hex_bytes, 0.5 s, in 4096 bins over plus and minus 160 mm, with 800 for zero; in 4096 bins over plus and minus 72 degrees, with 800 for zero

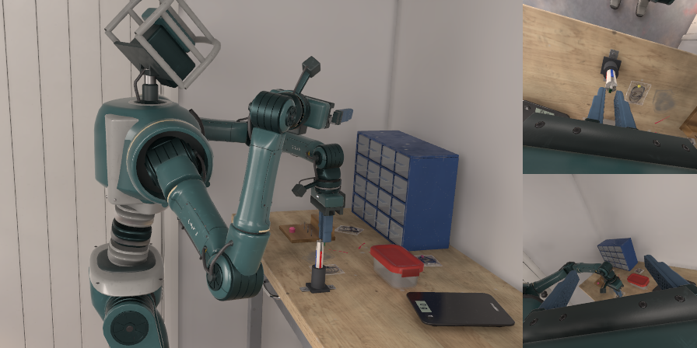R 118 175 1226, 45 7 89, 88 15 -46, 110. L 181 550 1529, 2 100 2, -27 -1 96, 16. Base. Camera 1576, 1 25 97, 100 -3 0

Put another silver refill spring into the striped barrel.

8008008008008008000007B59A37617FD84C65CDA4800800800
